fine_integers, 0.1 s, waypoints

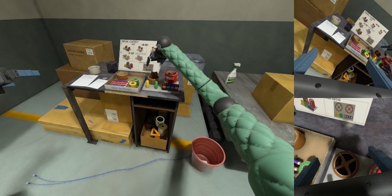R 1028 -201 167, 61 11 -79, 19 -98 0, 110. L 603 386 288, 90 -21 -38, -8 -94 33, 110. Base. Camera 148 -11 486, 80 -12 -59, -14 -99 0
102786,-20148,16658,-29019,-2788,-10010,10992,60259,38597,28798,23637,1568,15244,11000,0,0,0

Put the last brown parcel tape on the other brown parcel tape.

106662,-10420,14772,-28937,-2863,-10044,10992,60238,38540,28824,23629,1553,15258,11000,-79,22,2
